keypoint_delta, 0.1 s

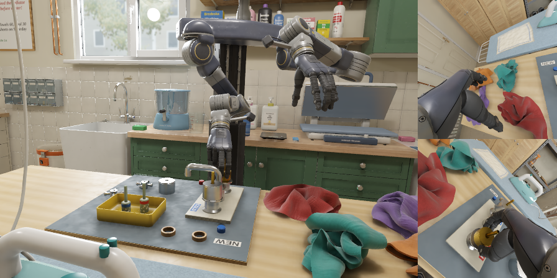R 55 267 874, 0 100 0, -2 0 -100, 38, tips 14 20 124, 24 73 125, 6 73 125, -10 43 56, -22 42 51. L 268 42 783, 0 100 0, -28 0 96, 96, tips 15 12 123, 21 -106 124, 4 -106 125, -13 -107 122, -28 -104 102. Base. Camera 352, 0 18 98, 100 -3 0

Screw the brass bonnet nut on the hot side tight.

R501500500497501504502501495t499498500i500503500m500503500r500499500l501499501 L500500500500500500500500500 B500500500
